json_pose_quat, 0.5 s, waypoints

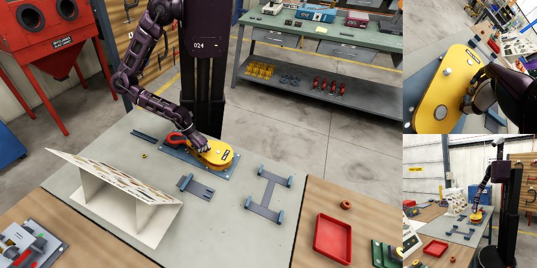R 299 -27 60, 1 -1 -100, 51 86 0, 16, tips 15 19 90, 14 60 92, 6 37 59, -8 34 52, -18 33 47. Base. Camera 918 -58 787, -70 4 -71, 4 100 2
{"arm": {"position": [0.299, -0.027, 0.060], "rotation": [0.006, 0.262, 0.965, -0.002], "gripper": 0.016, "thumb": [0.015, 0.019, 0.090], "index": [0.014, 0.060, 0.092], "middle": [0.006, 0.037, 0.059], "ring": [-0.008, 0.034, 0.052], "little": [-0.018, 0.033, 0.047]}, "base": [0.000, 0.000, 0.000]}

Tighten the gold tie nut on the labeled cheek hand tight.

{"arm": {"position": [0.301, -0.029, 0.060], "rotation": [-0.001, -0.236, 0.972, -0.001], "index": [0.014, 0.058, 0.091], "middle": [0.006, 0.036, 0.063], "ring": [-0.008, 0.033, 0.055], "little": [-0.018, 0.033, 0.049]}}
